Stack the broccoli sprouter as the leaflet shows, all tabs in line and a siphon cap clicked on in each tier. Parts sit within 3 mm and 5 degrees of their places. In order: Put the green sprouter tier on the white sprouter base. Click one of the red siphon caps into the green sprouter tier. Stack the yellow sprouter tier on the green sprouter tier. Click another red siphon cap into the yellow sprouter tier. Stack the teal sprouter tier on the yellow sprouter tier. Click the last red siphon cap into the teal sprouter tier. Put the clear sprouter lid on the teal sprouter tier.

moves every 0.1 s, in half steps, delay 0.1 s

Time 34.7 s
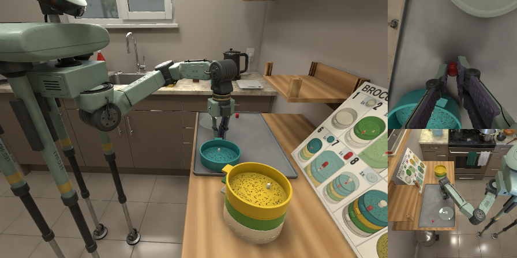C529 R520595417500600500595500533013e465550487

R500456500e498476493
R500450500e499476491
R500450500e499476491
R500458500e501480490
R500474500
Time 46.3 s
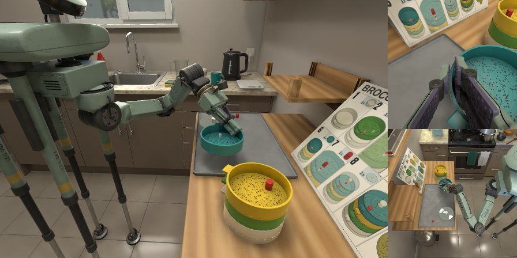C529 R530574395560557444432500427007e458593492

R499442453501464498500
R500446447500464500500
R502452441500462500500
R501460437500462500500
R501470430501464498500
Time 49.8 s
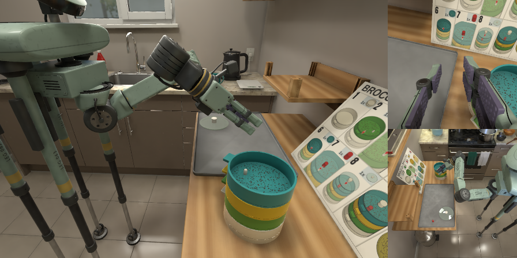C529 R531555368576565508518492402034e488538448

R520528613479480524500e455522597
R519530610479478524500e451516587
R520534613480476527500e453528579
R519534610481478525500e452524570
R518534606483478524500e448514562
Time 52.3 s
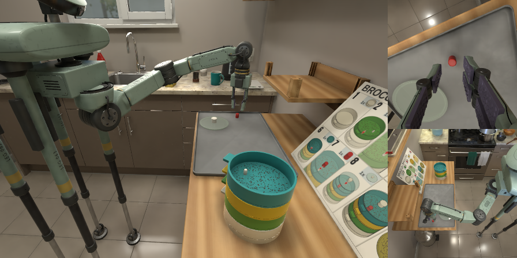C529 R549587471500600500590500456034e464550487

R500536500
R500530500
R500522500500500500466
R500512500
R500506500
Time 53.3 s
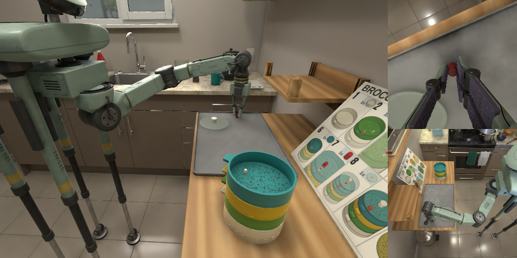C529 R549595471500600500590500456013e464555489

R501472498e500478494
R501456498
R498450499
R500450500
R499458502
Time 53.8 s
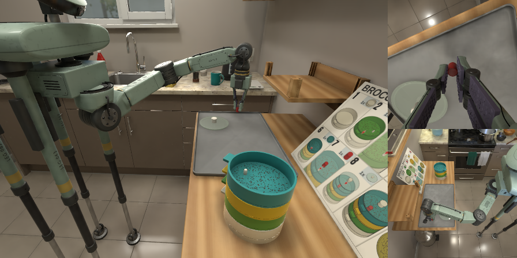C529 R549585471500600500590500456013e464551488

R500474500
R500492500
hold
hold
R496494475500506500500
R491488446500514500500e499490496
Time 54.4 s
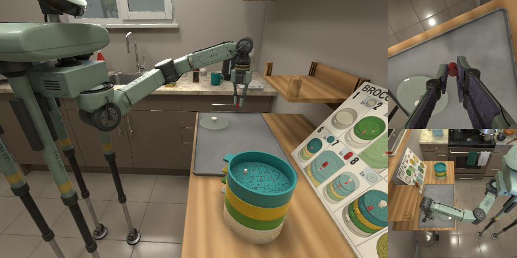C529 R549581471500600500590500456013e465548486

R486482419500522500500e503484491
R483476403500528500500e509484486
R481472396500530500500e515486480
R479470395499530502500e521486476
R480470393499530502500e526484469
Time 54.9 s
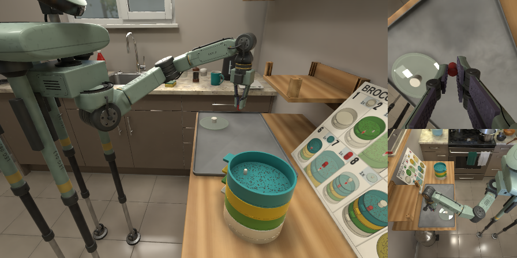C529 R546576451501600501579500439013e466545483

R482466394497530501500e526482467
R481466396498530499500e528482463
R483466399500530500500e530482457
R483468399500530500500e531482454
R482468394499530502500e531480447
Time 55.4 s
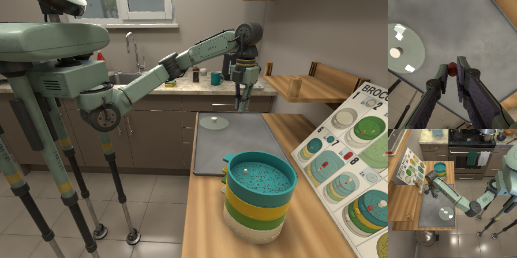C529 R540567424501600500560500420013e473540474

R481470396499530502500e532482444
R481470396500528500500e532482439
R481472396498530499500e530482438
R482474394498530499500e528484433
R482476394498530499500e527486429
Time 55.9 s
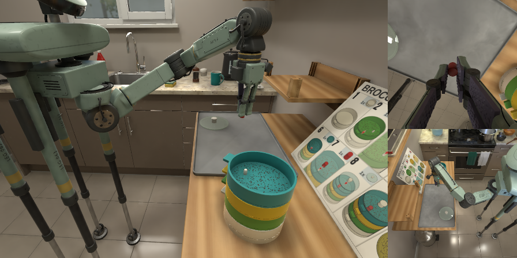C529 R535560396500600501537501407013e481535459

R481478392500530500500e525486424
R481482392500530500500e523488421
R481486392500530500500e520490418
R481492392498530499500e518496417
R480498393498528499500e515498416
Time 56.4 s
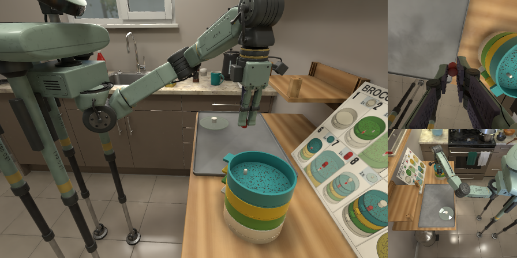C529 R530554368500600501510501400013e488531438

R480502393498528499500e511500415
R481506396498528499500e508502416
R485508416498524499500e505504432
R490510439499518497500e503504450
R495506466
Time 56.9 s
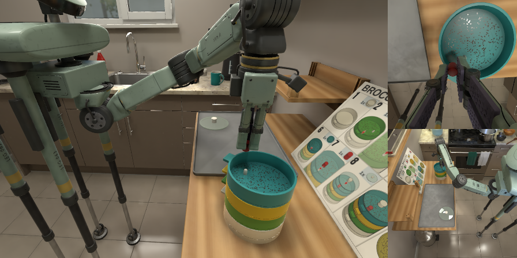C529 R525555342499600500485500401013e490532416

R498502489500504500500
R500500500
hold
R502504501
R503520499
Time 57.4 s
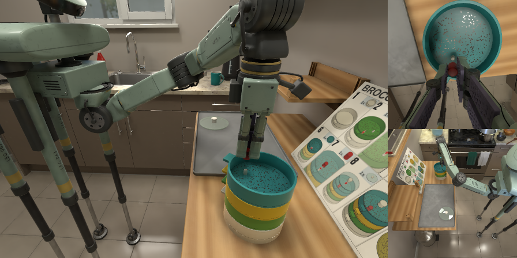C529 R524556338500600500481500402013e490532413

R505538498
R504542499
R502532501
R500526500
R500524500e503506510
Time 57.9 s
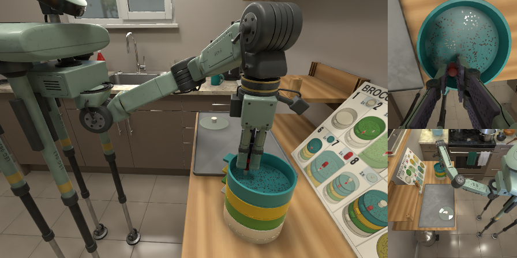C529 R525563338500600500481500402013e492536415

R500526500
R500522500
R500518500
R502516501
R502506501
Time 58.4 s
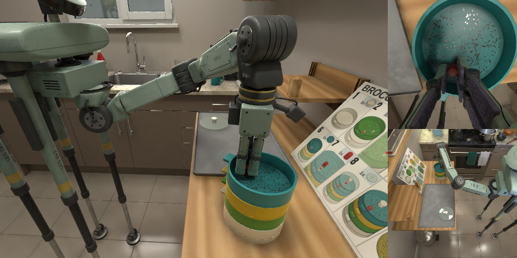C529 R525567338501600499481500402013e493538416

R500494500
R500492500
hold
hold
hold
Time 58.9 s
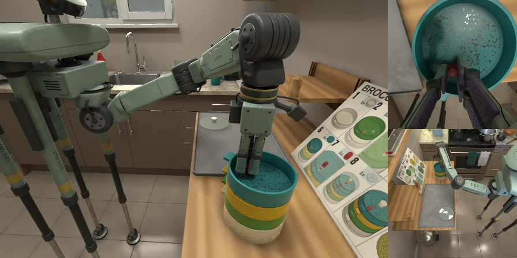C529 R525566338500600500481500402013e493537416

hold
hold
hold
R500498500
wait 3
R500502500
R498506499500500500513
hold
R500502500
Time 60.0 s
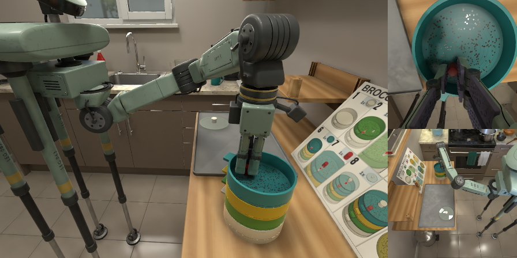C529 R524566338500600500481500402015e493538416

hold
R500496500
R500476500
R499454504e486470491
R496446522501496498500e485466507
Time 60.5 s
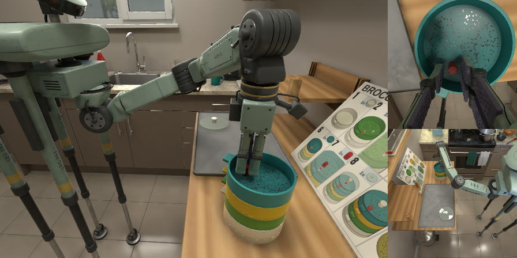C529 R525563338500600500481500402026e492537415

R495454549504492495519
R494474578510484491500
R492492601515478486500e484478581
R491504611517474481500e476476593
R489512611517472481500e472480592
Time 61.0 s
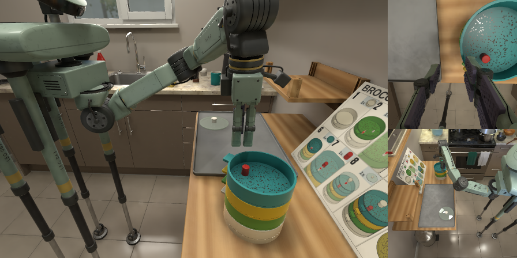C529 R523556356508599508494508401043e489530426

R489520609517470481500e470486587
R491522609516470478500e466486585
R491526611515470476500e459488585
R489526609515472476500e457492580
R491528605514474477500e455494575
